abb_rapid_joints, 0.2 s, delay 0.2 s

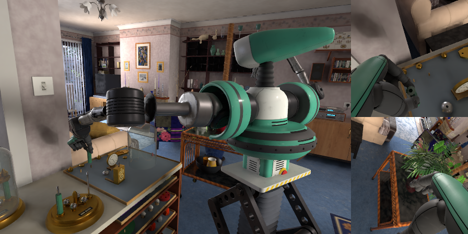R joints 101 77 -40 99 -94 112 -163, 380 -426 1332, 0 -1 -100, 100 -1 0, 96, tips 15 -12 123, 21 106 124, 4 106 125, -13 107 122, -28 104 102. L joints 37 97 -52 85 112 -29 17, 477 576 967, 20 -35 -92, -87 -49 -1, 4, tips 15 -32 124, 16 -58 126, 6 -45 64, -10 -43 57, -22 -42 52. Torso joints 297. Base. Camera -447 641 1332, 85 -48 -22, -48 -87 4
T_ROB_R: MoveAbsJ [101.5,77.5,-39.5,98.5,-94.2,112.3,-162.5], vmax, fine, tool0;
T_ROB_R: g_MoveTo 96.0;
T_ROB_R: Set_thumb [15.0,-12.0,123.1];
T_ROB_R: Set_index [21.1,105.6,124.2];
T_ROB_R: Set_middle [4.0,106.3,125.3];
T_ROB_R: Set_ring [-12.5,106.7,121.6];
T_ROB_R: Set_little [-28.1,104.4,102.2];
T_ROB_L: MoveAbsJ [36.7,97.2,-51.8,84.9,111.7,-29.4,16.9], vmax, fine, tool0;
T_ROB_L: g_MoveTo 4.1;
T_ROB_L: Set_thumb [15.3,-32.3,124.2];
T_ROB_L: Set_index [15.7,-58.2,125.5];
T_ROB_L: Set_middle [6.3,-44.5,63.5];
T_ROB_L: Set_ring [-10.1,-42.6,56.8];
T_ROB_L: Set_little [-21.9,-41.6,51.5];
Set_torso [296.6];
Set_base [0.0,0.0,0.0];

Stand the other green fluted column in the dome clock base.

T_ROB_R: Set_thumb [14.9,-12.0,123.1];
T_ROB_L: MoveAbsJ [48.2,115.2,-69.6,97.4,131.8,-26.2,1.3], vmax, fine, tool0;
T_ROB_L: g_MoveTo 0.0;
T_ROB_L: Set_thumb [17.3,-47.0,119.5];
T_ROB_L: Set_index [17.7,-44.3,120.6];
T_ROB_L: Set_middle [6.3,-44.5,63.2];
T_ROB_L: Set_ring [-10.2,-43.0,55.4];
T_ROB_L: Set_little [-21.5,-41.6,51.6];
Set_base [0.1,0.1,0.0];
